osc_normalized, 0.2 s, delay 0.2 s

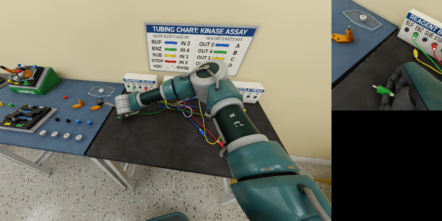R 609 124 9, -2 30 -95, 98 -17 -7, 2, tips 18 35 106, 18 58 107, 6 45 62, -10 43 55, -22 42 50. Base. Head -12 46. Camera 133 -18 530, 68 -14 -72, -20 -98 0

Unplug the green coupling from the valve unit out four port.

[-0.006, -0.012, -0.002, 0.000, 0.000, 0.000, 1.00, 0.000, 0.000, 0.000, 0.000, 0.000, 0.000, 0.000, 0.000, 0.000, 0.000, 0.000, 0.000, 0.000, 0.000, 0.000, 0.000, 0.000, 0.000, 0.000, 0.000]
